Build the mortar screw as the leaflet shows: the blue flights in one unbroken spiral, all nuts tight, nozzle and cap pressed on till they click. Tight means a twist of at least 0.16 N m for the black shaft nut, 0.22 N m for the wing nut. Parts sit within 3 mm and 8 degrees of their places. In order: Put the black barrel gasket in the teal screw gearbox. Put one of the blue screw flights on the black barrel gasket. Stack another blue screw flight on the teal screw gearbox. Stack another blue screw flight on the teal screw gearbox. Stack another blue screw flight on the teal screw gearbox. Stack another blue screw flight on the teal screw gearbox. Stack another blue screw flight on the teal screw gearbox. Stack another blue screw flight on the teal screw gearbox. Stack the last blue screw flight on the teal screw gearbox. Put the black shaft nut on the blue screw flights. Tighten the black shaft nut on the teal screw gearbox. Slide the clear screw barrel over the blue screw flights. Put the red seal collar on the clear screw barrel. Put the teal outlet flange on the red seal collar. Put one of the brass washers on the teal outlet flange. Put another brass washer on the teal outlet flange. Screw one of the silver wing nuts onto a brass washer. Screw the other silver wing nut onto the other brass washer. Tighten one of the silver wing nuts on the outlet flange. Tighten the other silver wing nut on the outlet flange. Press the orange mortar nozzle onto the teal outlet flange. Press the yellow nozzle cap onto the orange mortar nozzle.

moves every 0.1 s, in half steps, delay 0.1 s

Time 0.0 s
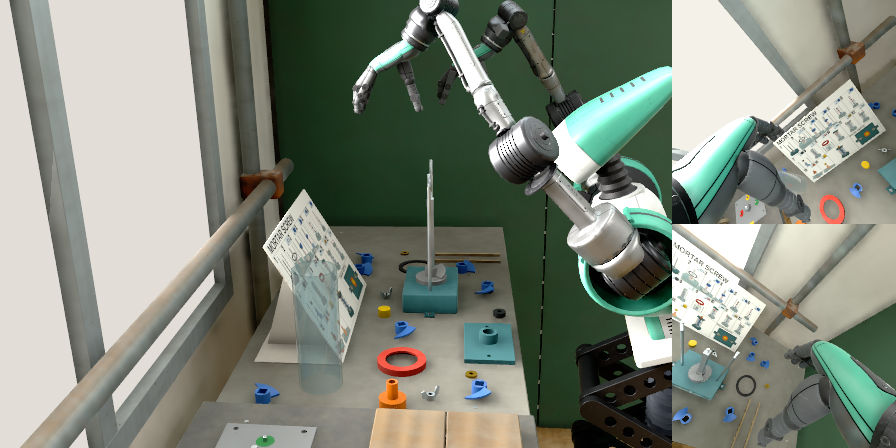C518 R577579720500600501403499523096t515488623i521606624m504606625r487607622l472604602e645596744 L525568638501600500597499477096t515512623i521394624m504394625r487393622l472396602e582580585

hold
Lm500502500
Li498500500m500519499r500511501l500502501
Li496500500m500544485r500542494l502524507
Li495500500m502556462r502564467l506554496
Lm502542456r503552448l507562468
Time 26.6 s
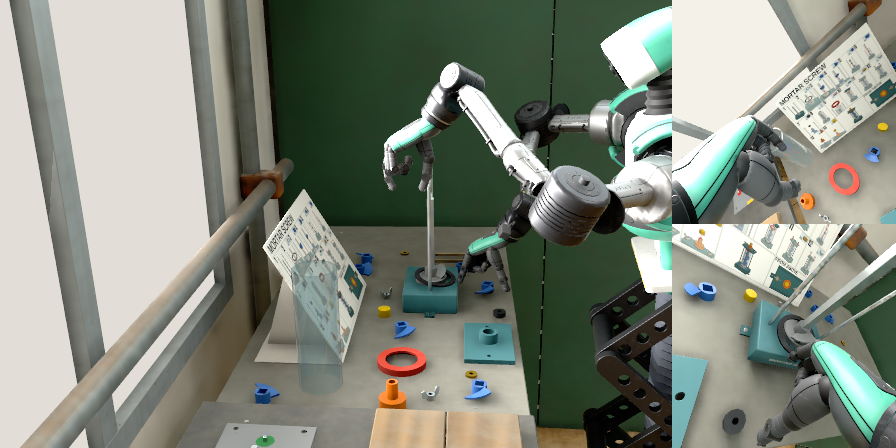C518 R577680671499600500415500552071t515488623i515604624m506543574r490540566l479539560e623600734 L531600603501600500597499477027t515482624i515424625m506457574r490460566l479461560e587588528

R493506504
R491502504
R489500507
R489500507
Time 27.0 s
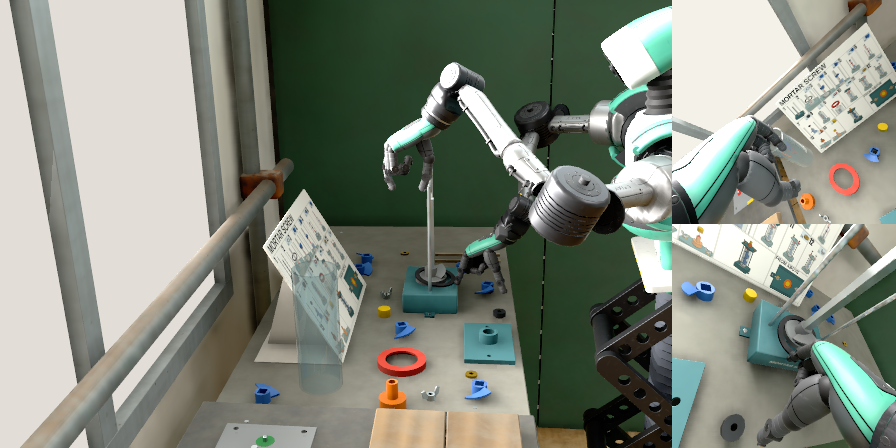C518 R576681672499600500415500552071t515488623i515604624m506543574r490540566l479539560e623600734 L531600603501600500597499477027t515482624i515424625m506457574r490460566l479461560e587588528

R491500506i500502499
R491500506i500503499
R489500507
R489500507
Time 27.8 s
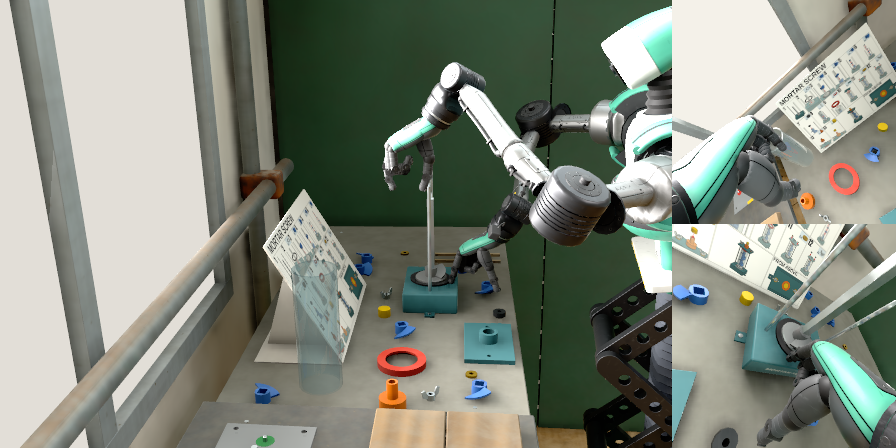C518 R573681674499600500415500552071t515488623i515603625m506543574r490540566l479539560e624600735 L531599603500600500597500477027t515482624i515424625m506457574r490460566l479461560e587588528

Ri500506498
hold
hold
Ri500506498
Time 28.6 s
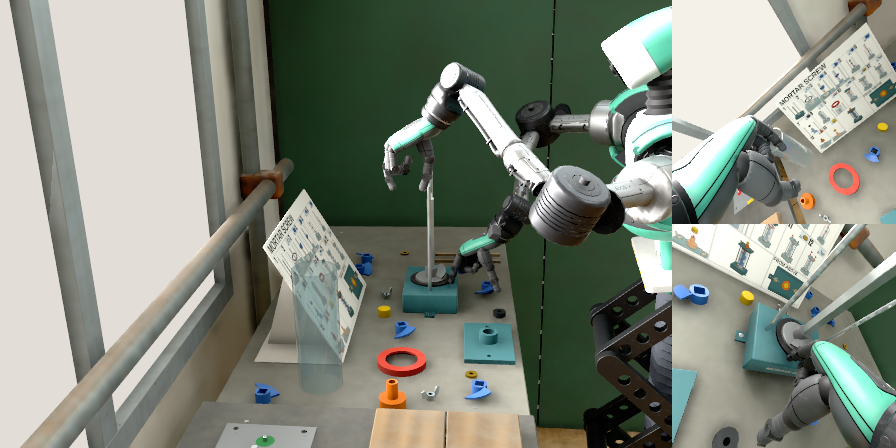C518 R573681673499600500415500552072t515488623i515605624m506543574r490540566l479539560e623600735 L531599603501600500597500477027t515482624i515424625m506457574r490460566l479461560e587588528

L509510521516498490500e503504495
Ri500507497 L515512529524496486500e505498495
R499500502 L519512537530494481500e505498495
L525512546535494475500e504506493
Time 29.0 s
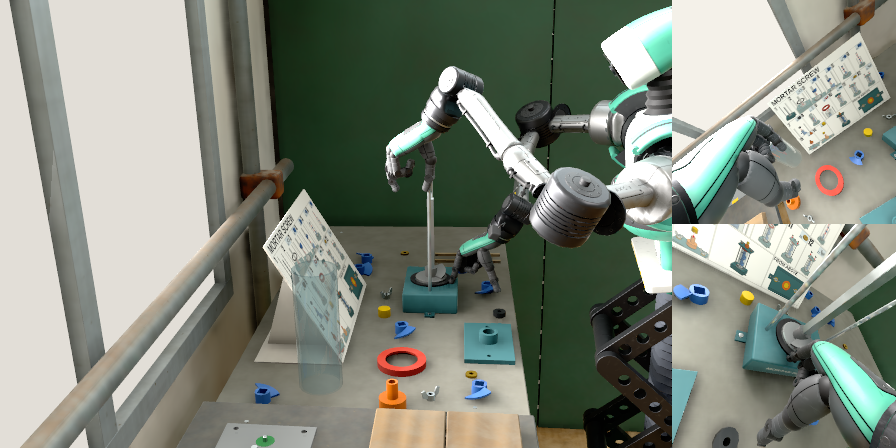C518 R573681673500600500415500552071t515488623i515604624m506543574r490540566l479539560e623600735 L534601607507599510598495479027t515482624i515424625m506457574r490460566l479461560e587589527

Ri500508497 L530512550542490470500e504510493
Ri500508497 L533506556549488462500e508508490
Ri500508497 L536496559553484453500e508506490
L539488561557478446500e510502490
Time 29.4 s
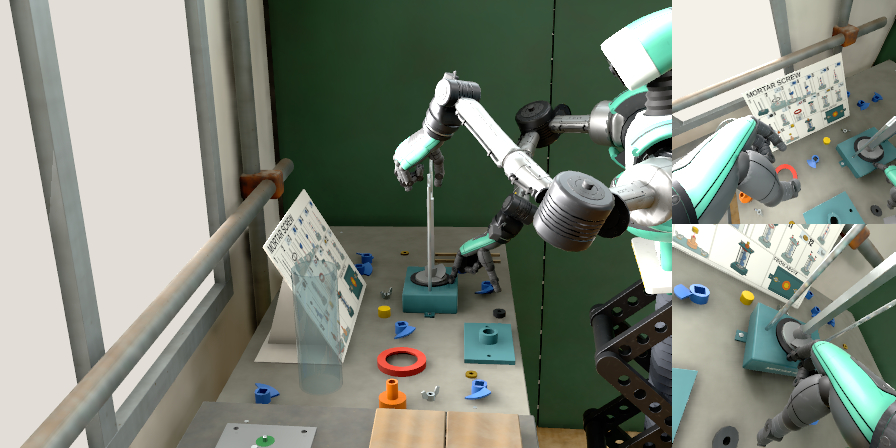C518 R573681674499600500415500552072t515488623i515605624m506543574r490540566l479539560e623600735 L541603619526589539596480482027t515482624i515424625m506457574r490460566l479461560e588590526

Ri500509496 L539480561561474437500e511506487
L532464556563470428500e511508487
L521454548565466417500e511512487
L508442541565462409500e511510487
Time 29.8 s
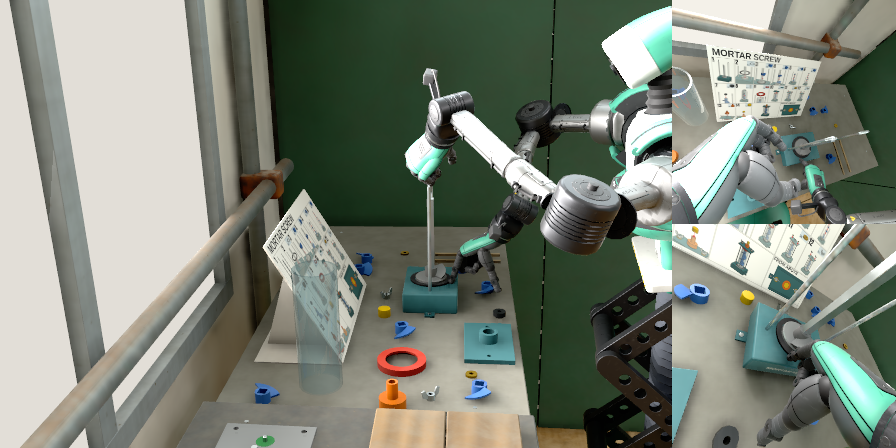C518 R573681673500600500415500552072t515488623i515605624m506543574r490540566l479539560e623600735 L550596634547541578579442483027t515482624i515424625m506457575r490460566l479461560e591592523

L493434530565458399500e511512487
L475430516567458392500e513510487
L458428504568458388500e517508484
L440426489568460388500e512508489
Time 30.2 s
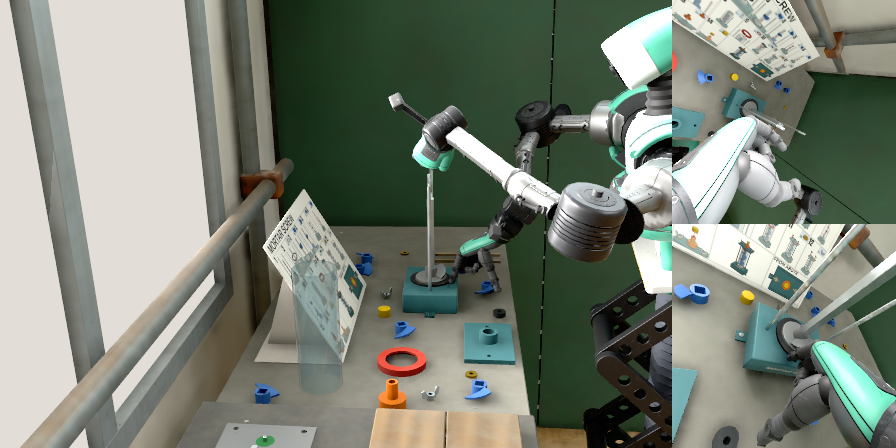C518 R573681673499600500415500552072t515488623i515605624m506543574r490540566l479539560e623600735 L548582640530480593538413469027t515482624i515424625m506457575r490460566l479461560e592593521

Ri500510496 L431434479569462390500e512510489
L425440468570464394500e512510489
L425448460569464400500e510506491
L430464457564462405500e508508492
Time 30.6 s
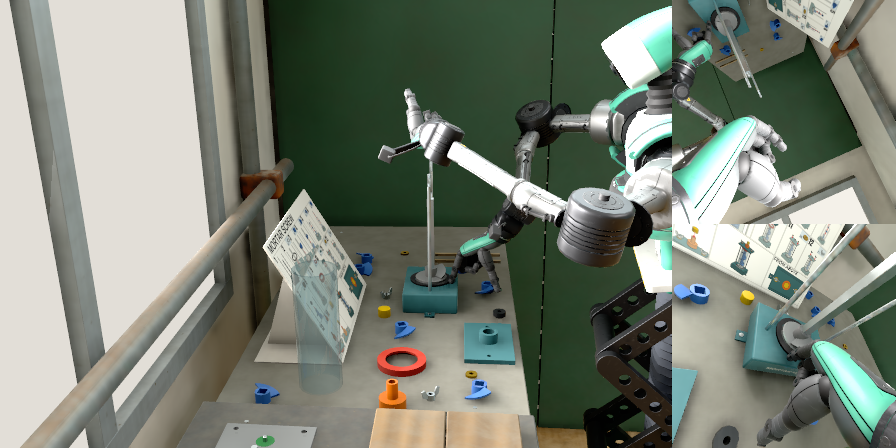C518 R573681673500600500415500552072t515488623i515605624m506543574r490540566l479539560e624600735 L532566635470438572485428432027t515482624i515424625m506457575r490460566l479461560e595594519

L441482458557462411500
L454502461549464417500e503508497
L469522464539464419500e503508497
L482546467528468418500e502506500
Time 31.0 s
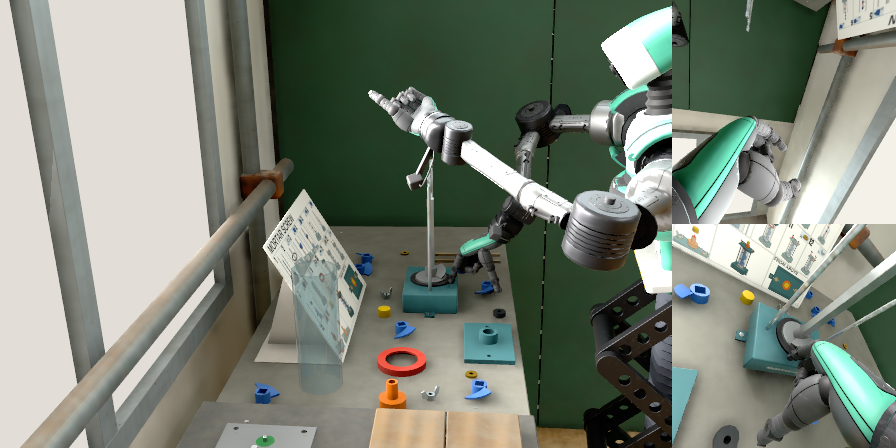C518 R573681673500600500415500552072t515488623i515606624m506543574r490540566l479539560e623600735 L517564624414459530477481405027t515482624i515424625m506457575r490460566l479461560e596595518

L495564468523470415500e500506500
L503578467522472411500e500504500
L510586463523470406500e500500500
L519586459526468401500e500496500
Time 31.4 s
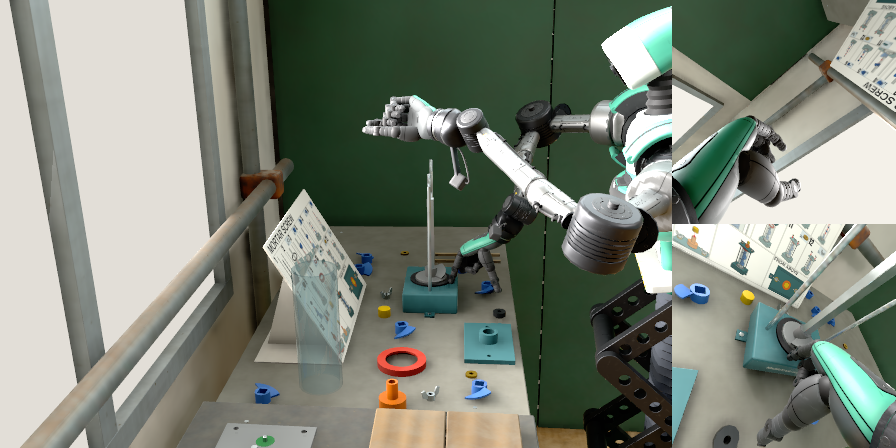C518 R573681673500600500415500552072t515488623i515606624m506543574r490540566l479539560e623600735 L515577617401507509491504400027t515482624i515424625m506457575r490460566l479461560e596596517

L527582457530466399500e497500503
L533572455534462400500
L533556457536458406500
L532538462534458416500
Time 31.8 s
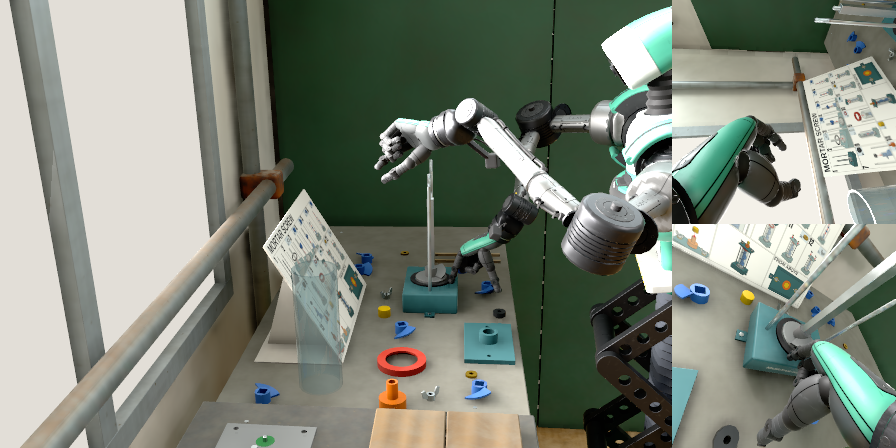C518 R573681673500600500415500552072t515488623i515606624m506543574r490540566l479539560e623600735 L522596608429570496524519405027t515482624i515424625m506457575r490460566l479461560e596596517

L532526470528460428500
L530516477524464437500
L527508482520468446500
L521504483518472453500
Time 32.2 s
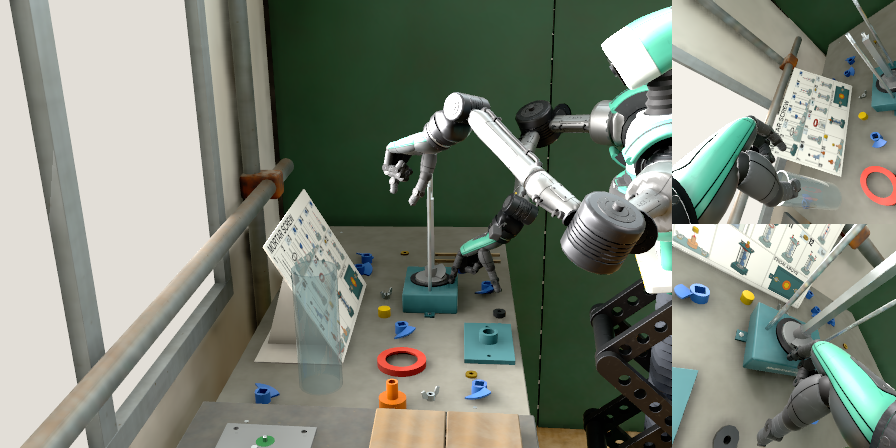C518 R573681673500600500415500552072t515488623i515606624m506543574r490540566l479539560e623600735 L531604601476597500559515421027t515482624i515424625m506457575r490460566l479461560e596596517

L517502486514478462500
L514500491510482471500
Ri500508496 L511498493506486480500
Ri500507496 L507498496503492487500
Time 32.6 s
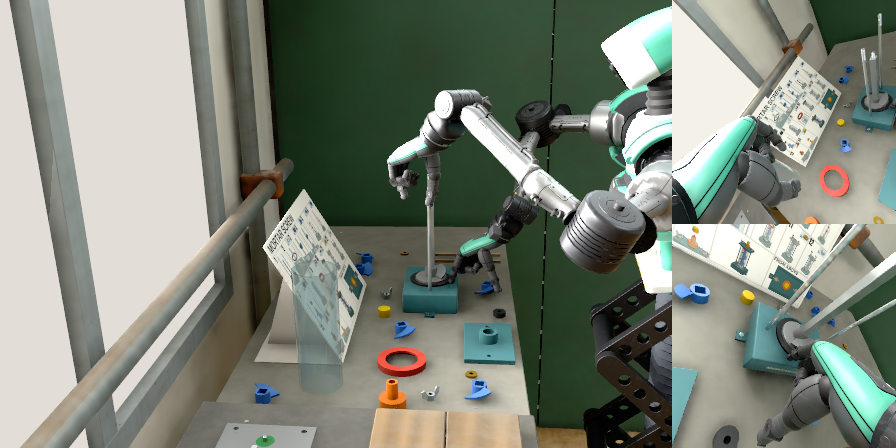C518 R573681673500600500415500552072t515488623i515606624m506543574r490540566l479539560e623600735 L536604598503600508575503433027t515482624i515424625m506457575r490460566l479461560e596595517

hold
hold
L499500502500500498500
hold
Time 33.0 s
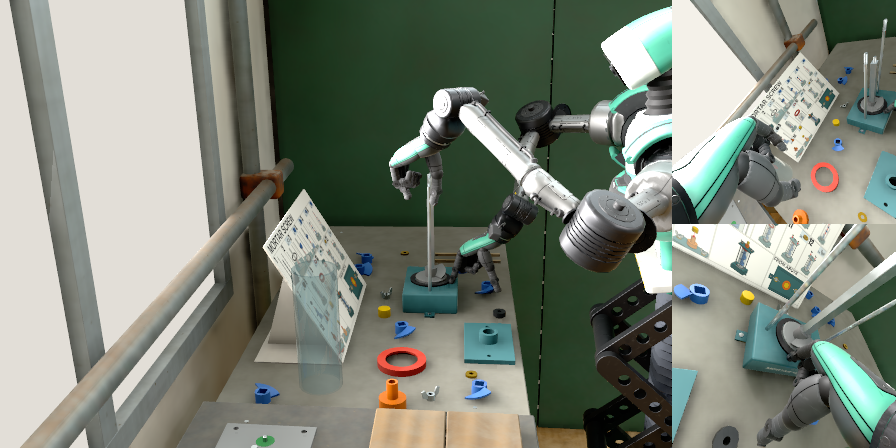C518 R573681673500600500415500552072t515488623i515604624m506543574r490540566l479539560e623600735 L537604598509599510577500436027t515482624i515424625m506457575r490460566l479461560e596595518

hold
R502490500 L503510497502508500500
R509472494i500506497 L508526492505520497500
R512458491t500506501i500495501 L513550485507534494500
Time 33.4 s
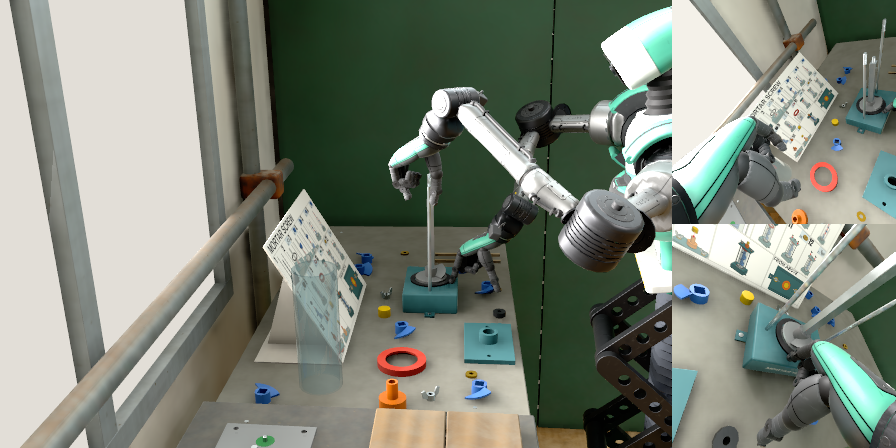C518 R574680673500600500415500552072t515488623i515606623m506543574r490540566l479539560e624599735 L538605597510599510575499433027t515482624i515424625m506457575r490460566l479461560e597596517

R516456488t500511501i500488502 L519570477510550490500
R511468493t500511501i500488501 L525586474511562485500
Rt500513500i500491499 L529598473510570481500
R502498500t500513500i500490499 L529606473508576480500
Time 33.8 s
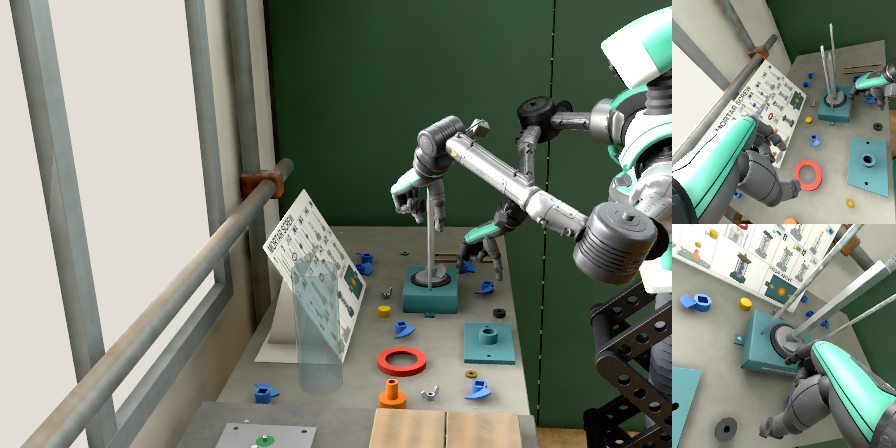C518 R576672672499600500415499552055t516499624i515593625m506543574r490540566l479539560e625597736 L542620593523597511545499411027t515482624i515424625m506457575r490460566l479461560e600602515

Rt500513500i500487500 L531608474505578478500
Rt500508500i500491501 L531606476501578479500
Rt500505500i500495500m500500499r500500499l500500499 L533606476497578478500
Rt500501500i500498500m500501500r499500500l500500499 L533606476495578479500
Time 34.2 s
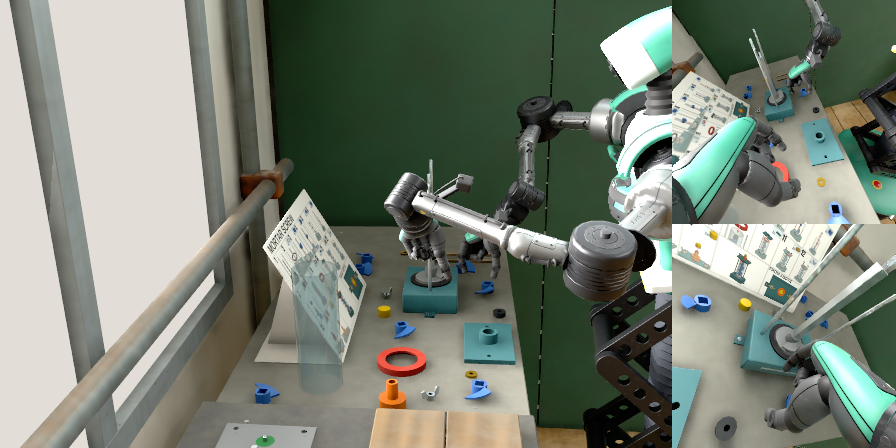C518 R576672672499600500415500552036t516512624i515582625m506543574r490540566l479539560e624597736 L549639587538592500499500400027t515482624i515424625m506457575r490460566l479461560e596609520

Rt500503500i500495500m500501500r500500501l501500500 L534606478491578479500e460534565
Rm500500501r500500501l500500501 L534608480487576480500e461518562
Rt500504500 L534608480486574483500e461506560
Rt500504500i500496500m500499499r500500499l500500499 L531602483487564487500e467502553
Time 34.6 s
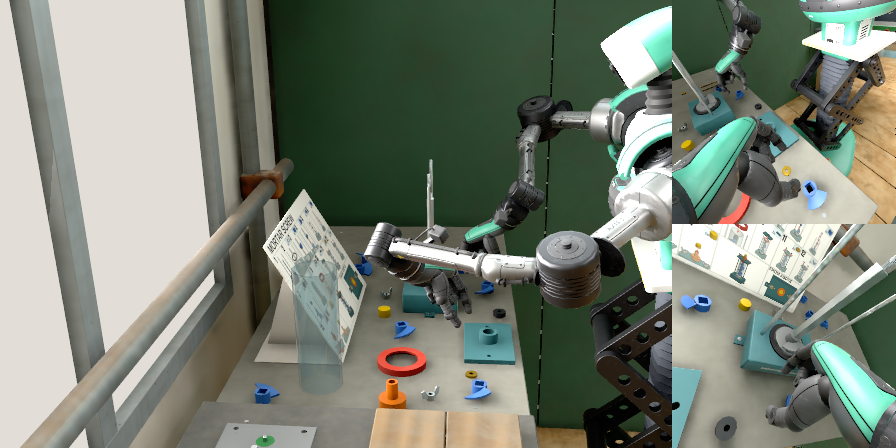C518 R576672672499600500415500552031t515515624i515577625m506544574r490540566l479539560e624597736 L556661581545585473447500415027t515482624i515424625m506457575r490460566l479461560e588616533

Rt500502500i499500500m500500499l501500500 L524588486490550492500e473500545
Ri500501500 L514568491493532496500e481498533
Ri500502500m500500501 L507550494496516499500e487498524
L503530497498506500500e493496512
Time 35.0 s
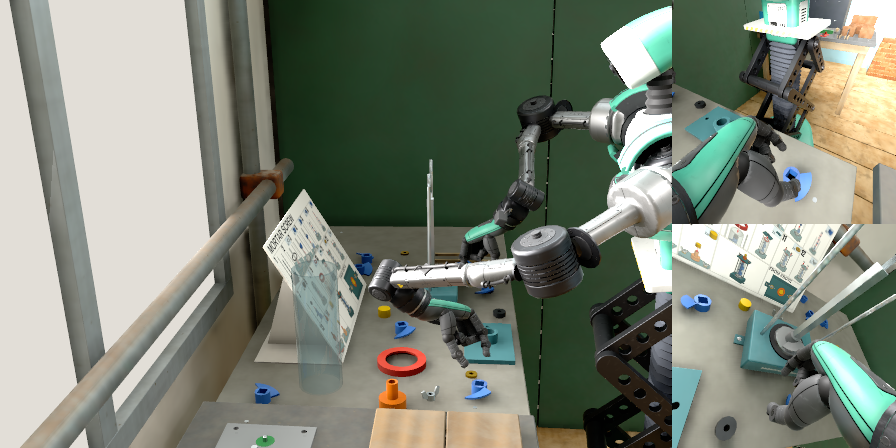C518 R576672672499600500415500552027t516518624i515575626m506544574r490540566l479539559e624597736 L561680577538579452420501439027t515482624i515424625m506457575r490460566l479461560e583616542

hold
L500502500
hold
hold
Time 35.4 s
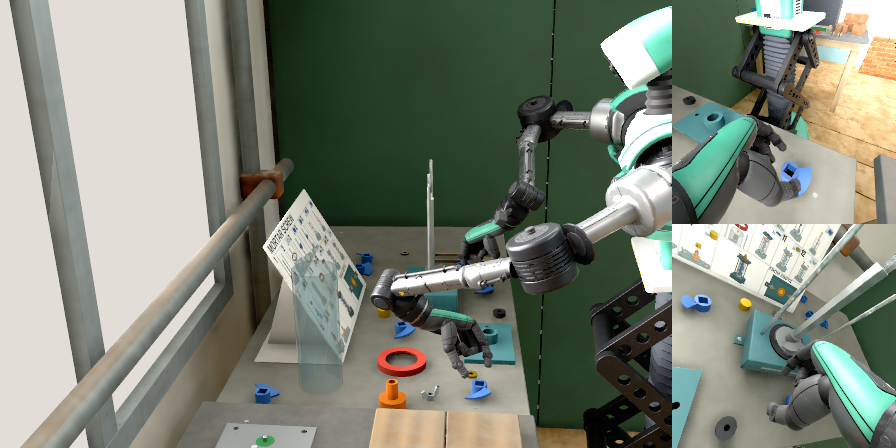C518 R576672672499600500415500552028t516518624i515576626m506543575r490540566l479539560e624597736 L561684577536579450419500442027t515482624i515424625m506457575r490460566l479461560e582616544

L504504499500502500500
L509512494500506498500
L511524493
L505536497
L502538500
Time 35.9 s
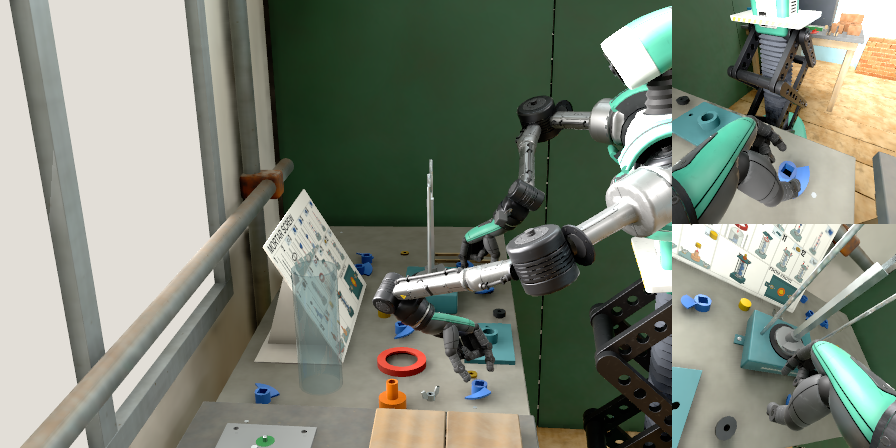C518 R576672672499600500415500552028t516518624i515576626m506543575r490540566l479539560e624597736 L563687576536578449417501444027t515482624i515424625m506457575r490460566l479461560e582618545

L500528500
L500516500
hold
hold
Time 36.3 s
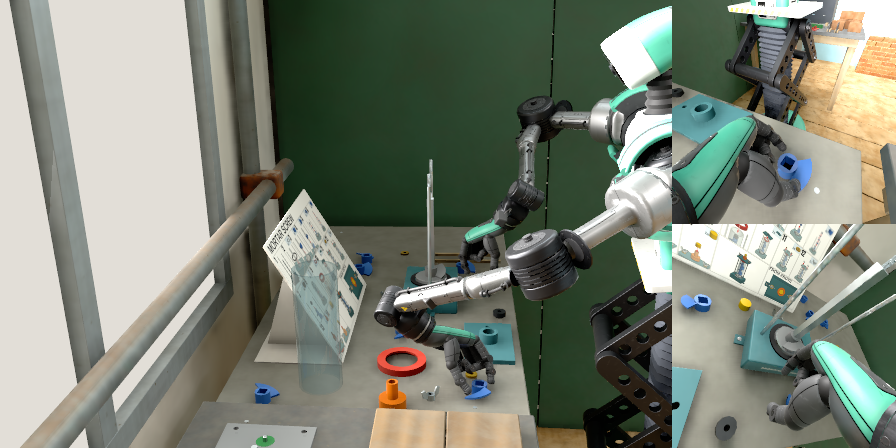C518 R576672672499600500415500552028t516518624i515576626m506543575r490540566l479539560e624597736 L562692576536578449417501444027t515482624i515424625m506457575r490460566l479461560e582620547

Lt500499500
Lt500495500i500505500
hold
Lt500495500
Lt500496500i500504500
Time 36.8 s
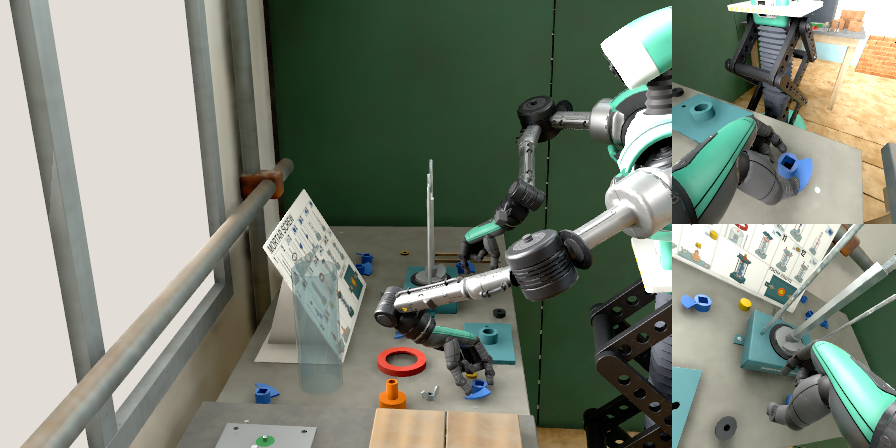C518 R576672672499600500415500552028t516518624i515576626m506543575r490540566l479539560e624597736 L562692576535578449417501444022t515479624i515427625m507457575r490460566l479461560e582620547

Lt500496500i500504500
Lt500496500i500504500
Lt500496500i500504500
Lt500501500i500505500
Lt500498499i500502499
Lt501493498i501506498m500500497r500500498l500500498
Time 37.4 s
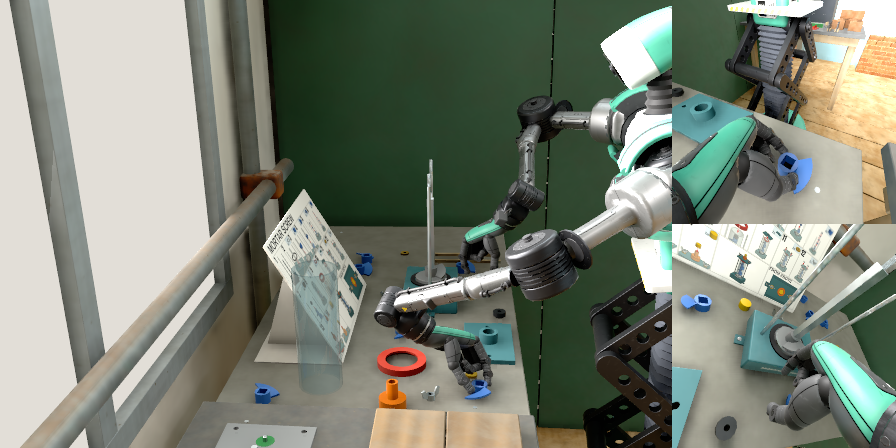C518 R576672672499600500415500552028t516518624i515576626m506543575r490540566l479539560e624597736 L562692576535578449417501444015t515474625i515432626m507457575r490460566l479461560e582620547

Lt501491498r500500497l501500497
Lm500500497
Lm500500497r500500497l501499497
Li500506499m500500497r500500497
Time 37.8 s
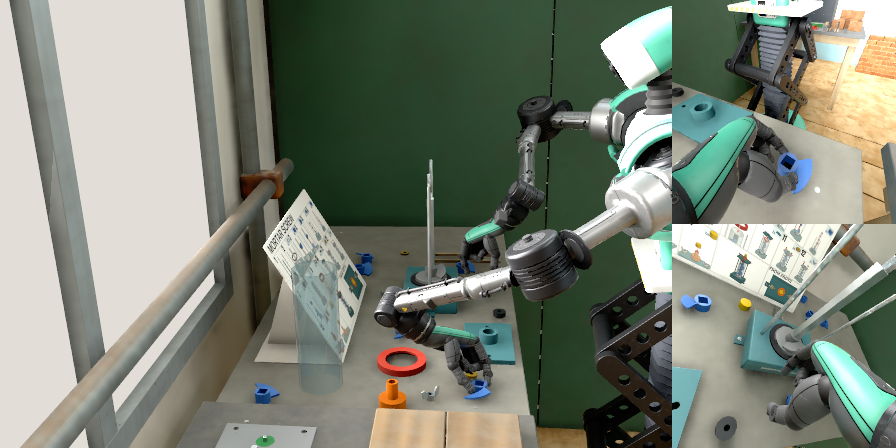C518 R576672672499600500415500552028t516518624i515576626m506543575r490540566l479539560e624597736 L562692576535578449417501444014t515473624i516432625m507457571r490460563l479461557e582620547

Lm500500497l500500498
R500486502 L500486500t501494499m500500497r500500497l500500498
R501466506498502500500 L500466500
R501440512497504503500e521468518 L500438500498492500500m500500497r500499498l500499498
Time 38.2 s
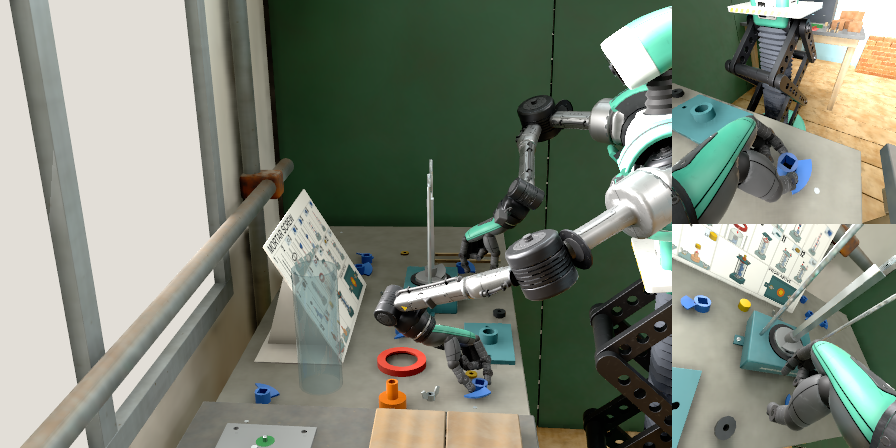C518 R576671672499600500415500552028t516518624i515576626m506543575r490540566l479539560e625597736 L562691576535578449417501444014t515473624i515432625m507456568r490460560l479460554e582619546

R502416516497504503500e528458522 L500414500498484500500
R502396524495504503500e544452531 L498392500500474500500
R501384531493502504500e557454534 L496378499500466498500m500499499r500499499l500499499
R499380539491502506500e570458537 L496368499500458498500
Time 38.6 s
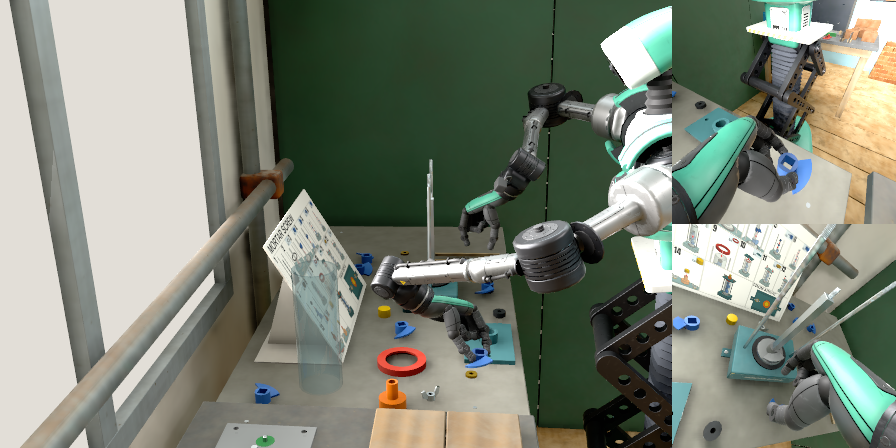C518 R576653676497600496416499555028t516518624i515576626m506543575r490540566l479539560e631589741 L562672576541578454426500433014t515473624i515432625m507456565r490459559l478459553e583613539

R500380545489500507500 L496368501500454498500
R497386556487498507500 L497368505500452500500e526452451
R494394571483496508500 L496370511500450500500e525452457
R488422589478490509500 L496370517500448498500e524458464
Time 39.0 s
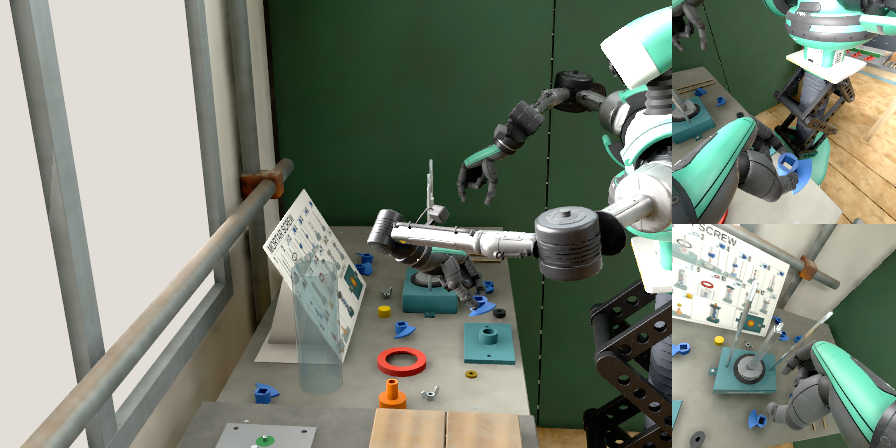C518 R576628686492599488416499554028t516518624i515576626m506543575r490540566l479539560e648582748 L562645578554578469451499413014t515473624i515432625m507455564r490459558l478458552e588603528

R480460607474482512500 L496372526501446498500e525464467
R473510613472476513500 L496376536500444498500e528464469
R469554604474474510500 L497382548500442500500
R468588585478474509500 L498392562500440500500
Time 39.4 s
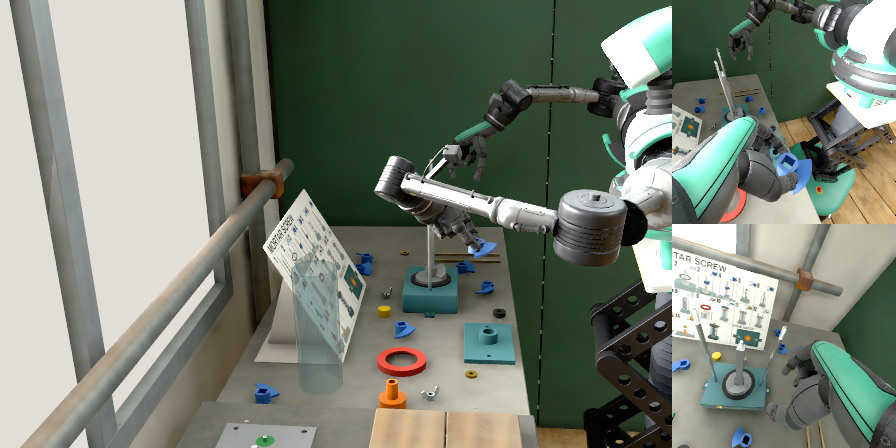C518 R571625709487593467408502540028t516518624i515576626m506543575r490540566l479539560e677590752 L561616586562578494492499400014t515473624i515432625m507455564r490459558l478458552e594593520

R467608569483476508500 L497402577501440498500
R468616557485478508500 L496416591501440498500
R468620546487480507500 L495430604500440500500
R471612535491482504500 L498446613500442500500e494476508
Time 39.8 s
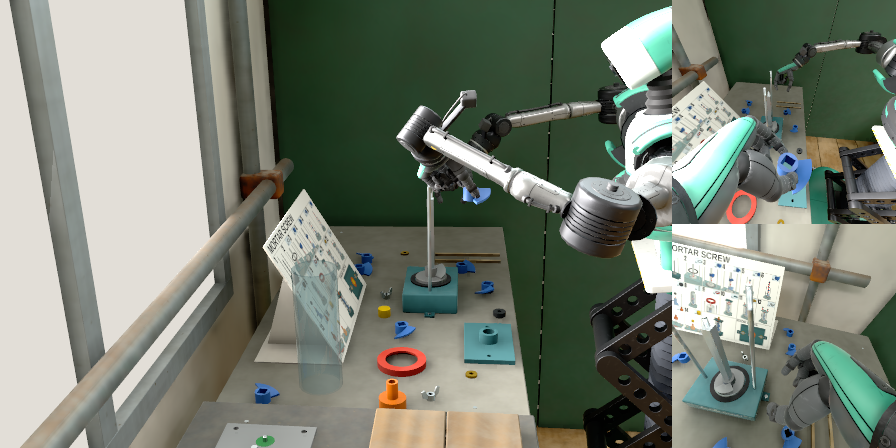C518 R565644720488589456403500526028t516518624i515576626m506543575r490540566l479539560e678593752 L560600602560578517529499404014t515473624i515432625m507455564r490459558l478458552e596590518

R475602526495486503500 L497458620500444500500e489472513
R479582517497488503500 L498470624502446501500t500494499r500499499
R486564509497492503500 L496480626500446502500
R491540504499494502500 L497490628500446502500
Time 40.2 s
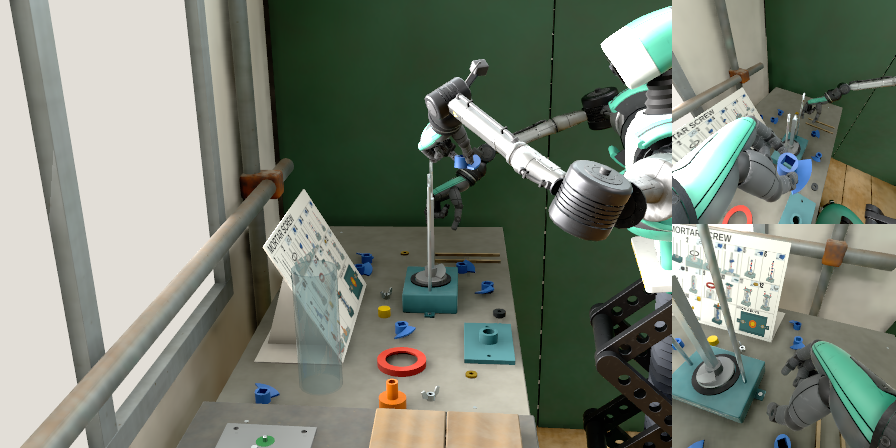C518 R560663726491587451401499516028t516518624i515576626m506543575r490540566l479539560e668596753 L559592631547578540567498426014t514473624i515432625m507455564r490458557l478458552e591583524

L497498628500444502500e465450560
L497506628500440502500
L497512628500438502500
L494522627500432502500
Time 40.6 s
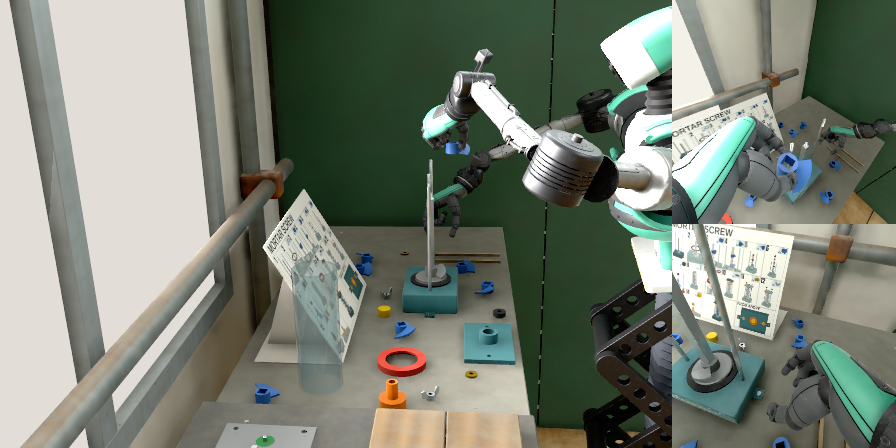C518 R559666726491587451401498515028t516518624i515576626m506543575r490540566l479539560e667597752 L558592654530579554589497454014t514473624i515432625m507455564r490458557l478458552e585575533

L489534622500426502500
L486544608500420502500e478446653
R500500500 L486550591499418504500e491458664
L486558571499418504500e503476665
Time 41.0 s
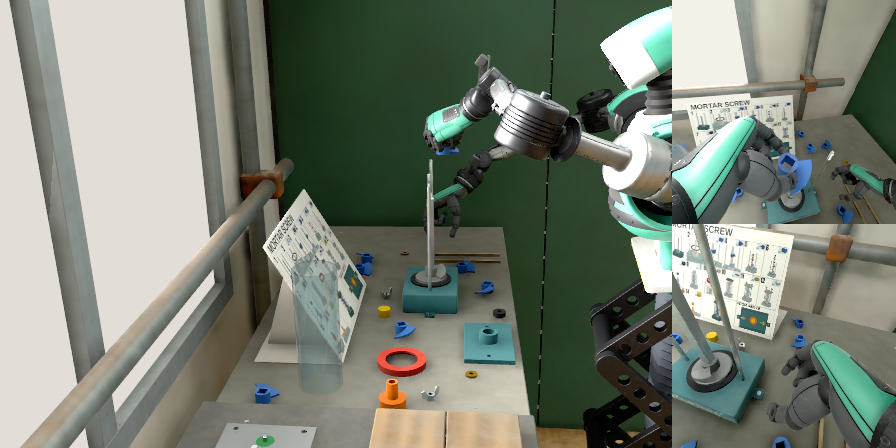C518 R559666726491587451401498515028t516518624i515576626m506543575r490540566l479539560e667597752 L555599678500579561600497504014t514473624i515432625m507455564r490458557l478458552e579563560

L485564553499420502500e512498659
L485570534499426502500e515520636
L487570522499438504500e509546611
L490564510499456502500e498564572
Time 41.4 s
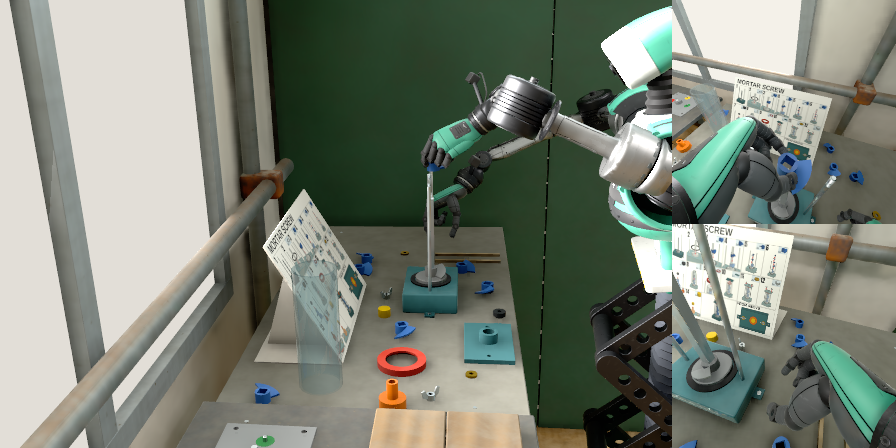C518 R559666726491587451401498515028t516518624i515576626m506543575r490540566l479539560e667597752 L551614688465579550582499558014t514473624i515432625m507455564r490458557l478458552e582565595

Re500500500 L495550503500474502500e493562539
L498532499500488500500e492546518
Re498494500 L500512498e497518505
hold
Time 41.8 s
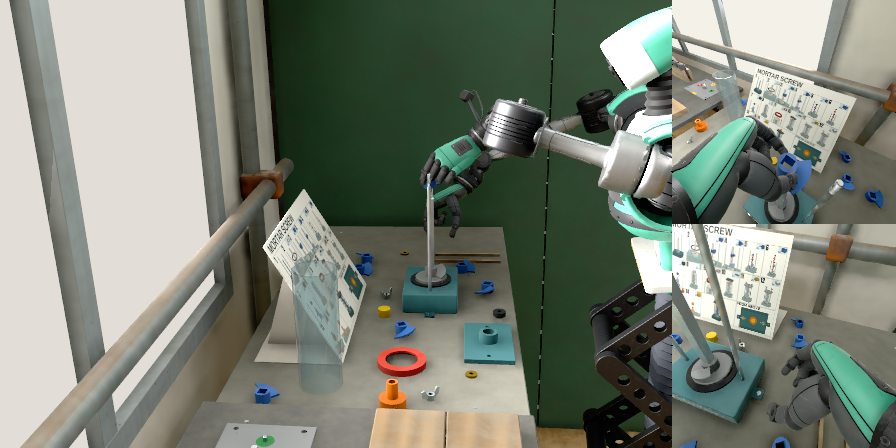C518 R559666726492587451401499515028t516518624i515576626m506543575r490540566l479539560e667597753 L550622688459579545574499567014t514473624i515432625m507455564r490458557l478458552e581574601

hold
hold
hold
hold
R500498498
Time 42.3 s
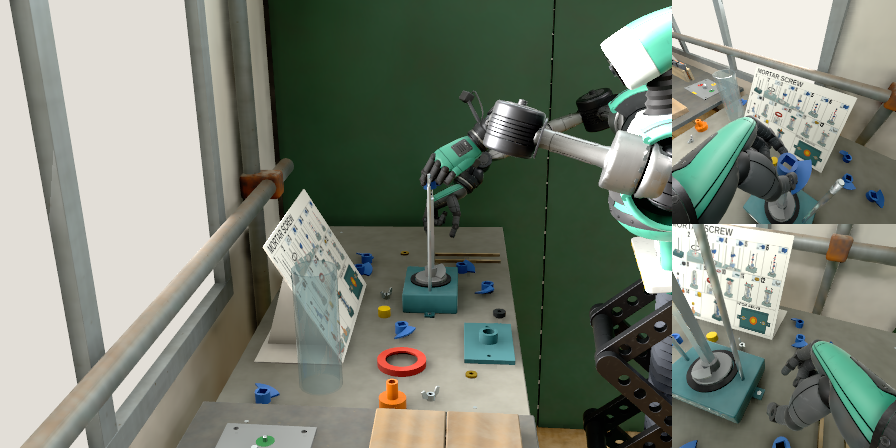C518 R559666726491587451401498515028t516518624i515576626m506543575r490540566l479539560e667596752 L550621688459579545574500567014t514473624i515432625m507455564r490458557l478458552e581574600

R501498498
hold
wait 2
L500502500
L500504500500498500500e497516505
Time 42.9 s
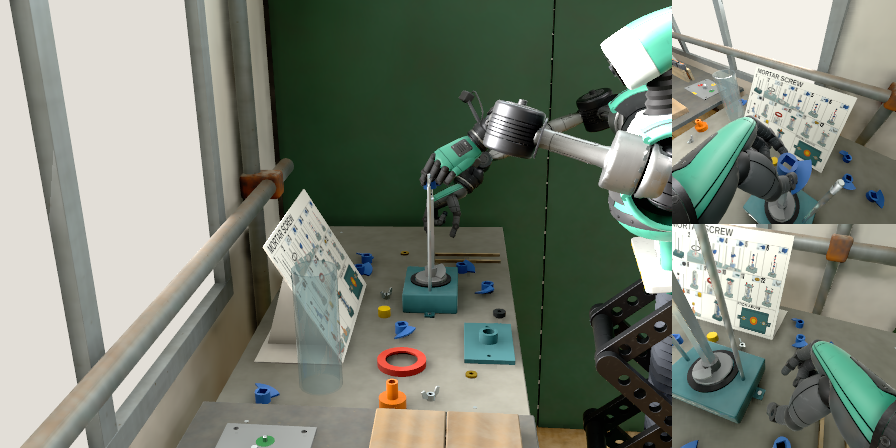C518 R559666726491587451401498515028t516518624i515576626m506543575r490540566l479539560e667596752 L550621688459579545574500567014t514473624i515432625m507455564r490458557l478458552e581574601

L502508500500496500500e497520507
L502508500500494500500e497524507
L502506500500494500500e500516510
L502510500498494500500e500520510
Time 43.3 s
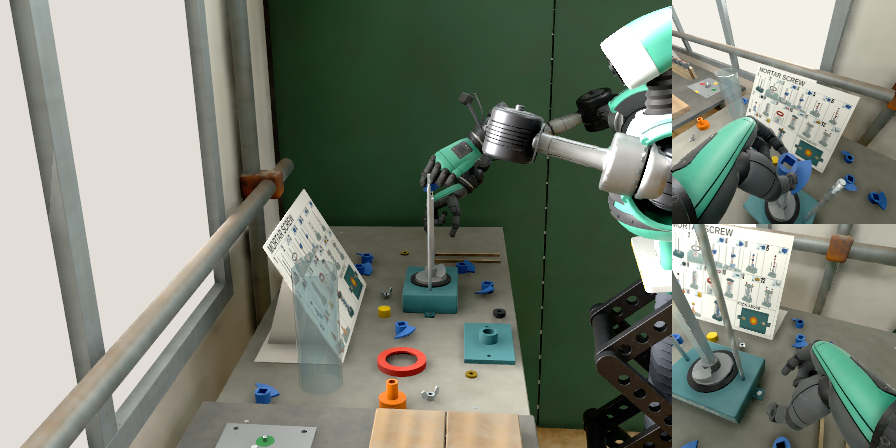C518 R559665726491587451401498514028t516518624i515576626m506543575r490540566l479539560e667596752 L550622688458579544572500569014t514473624i515432625m507455564r490458557l478458552e580577601

L500508500e499518506
L500508500e496524501
L500510498e496522499
L500512498e496524499
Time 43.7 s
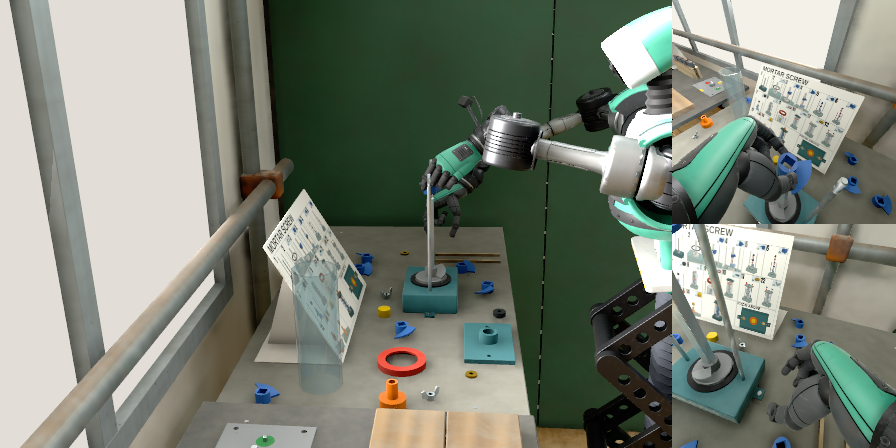C518 R559666726491587451401498515028t516518624i515576626m506543575r490540566l479539560e667596752 L550625688457580542570500571014t514473624i515432625m507455564r490458557l478458552e580581603

L500510500e498520500
L502512500e498520500
L502508500e498516500
L502512500e498514500
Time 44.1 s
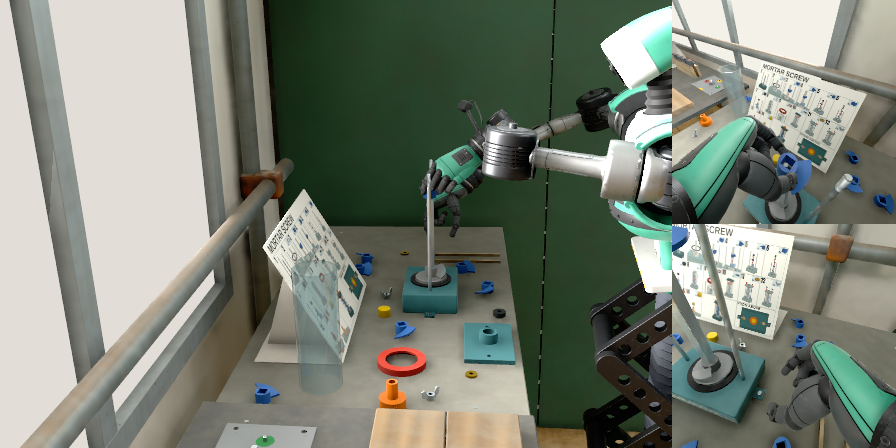C518 R559666726491587451401498515028t516518624i515576626m506543575r490540566l479539560e667596752 L550627688457580542570500571014t514473624i515432625m507455564r490458557l478458552e579585603

L500510500e500506500
L500510500
hold
hold
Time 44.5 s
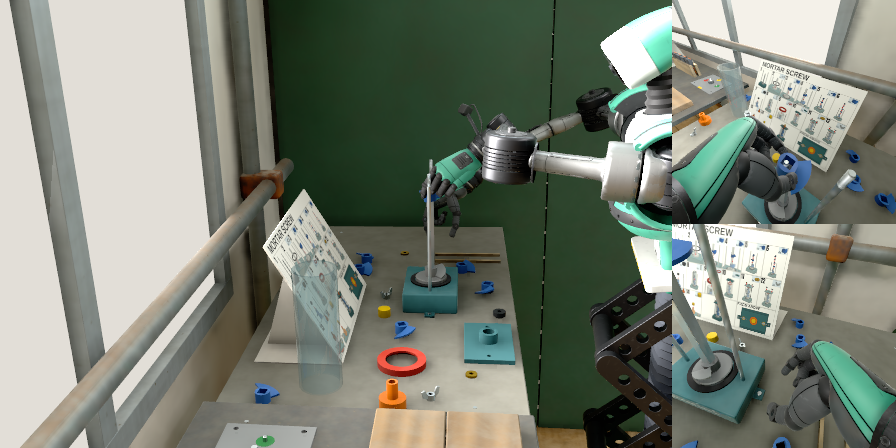C518 R559666726491587451401498514028t516518624i515576626m506543575r490540566l479539560e667596752 L550630688457580542571500571014t514473624i515432625m507455564r490458557l478458552e579588603

L500500500
hold
hold
L500504500
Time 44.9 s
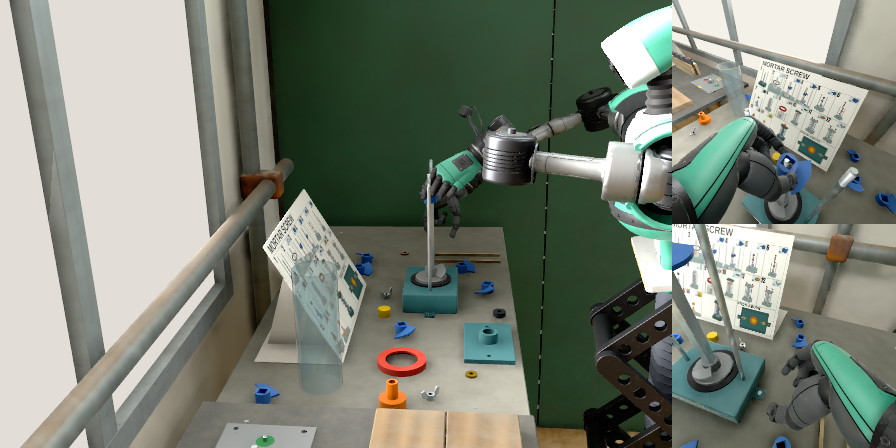C518 R559666726491587451401498515028t516518624i515576626m506543575r490540566l479539560e667596752 L550630688457580542571500571014t514473624i515432625m507455564r490458557l478458552e579588603

L500516498e498518499
L500534498e498540499
L500554498t502494499e500562498
L500566500e504566499
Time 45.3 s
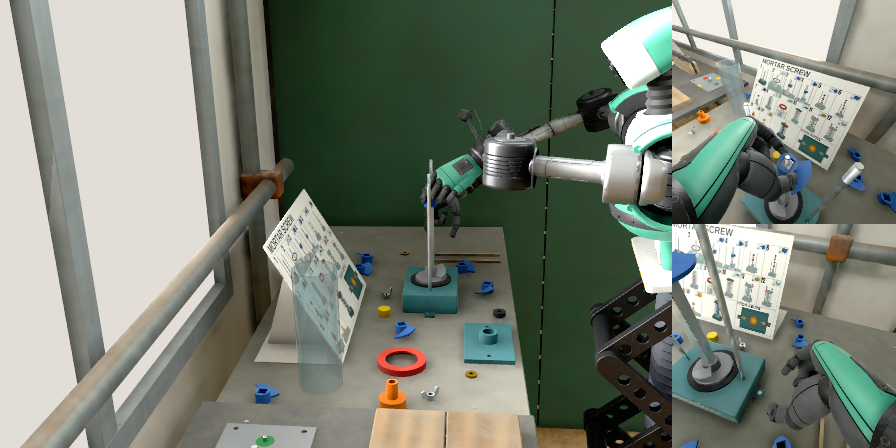C518 R559666726491587451401498515028t516518624i515576626m506543575r490540566l479539560e667596752 L550634688457580542571500571014t514473624i515433625m507455564r490458557l478458552e579592603

L500570500e506568501
L500568500e510570500
L498570500e514568497
L498570500e516562498
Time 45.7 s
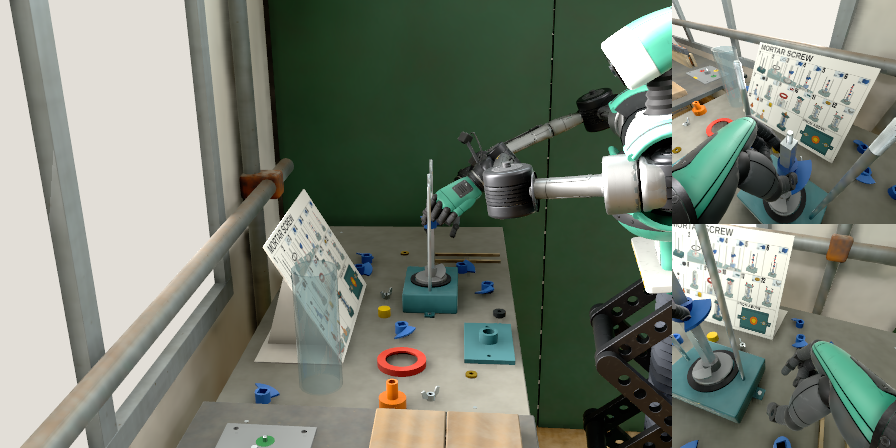C518 R559666726491587451401498515028t516518624i515576626m506543575r490540566l479539560e667596752 L551648688457580542571501571014t514473624i515433625m507455564r490458557l478458552e580606602

L500570500e520564497
L500570500e524566497
L500568500e526558498
L500558500e522546499
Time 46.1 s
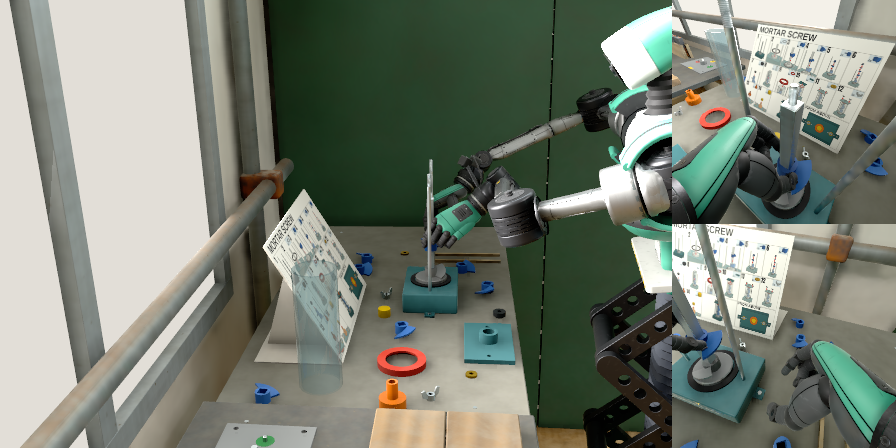C518 R559666726491587451401498515028t516518624i515576626m506543575r490540566l479539560e667596752 L551664688457580542571501571014t514474624i515433625m507455564r490458557l478458552e586622602

L500538498e516532498
L500520500e510520498
L498508500
L500504500
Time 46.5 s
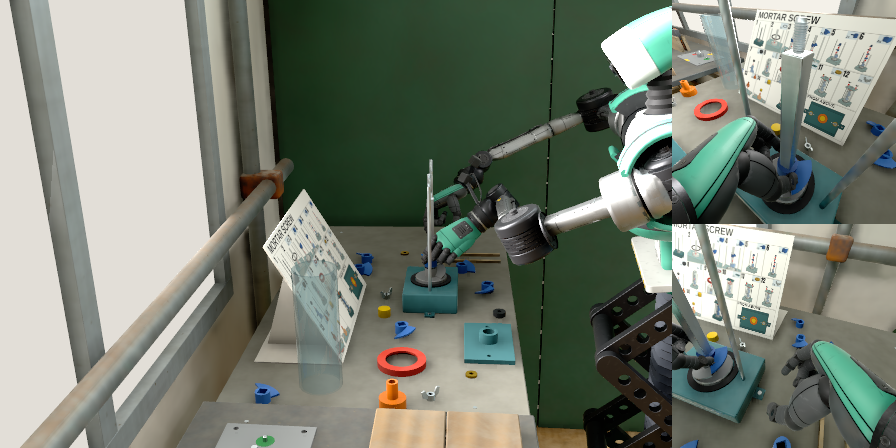C518 R559666726491587451401498515028t516518624i515576626m506543575r490540566l479539560e667596752 L551671688457580542571501571014t514474624i515433625m507455564r490458557l478458552e588626602

hold
hold
hold
L498500500t502495499i501504499
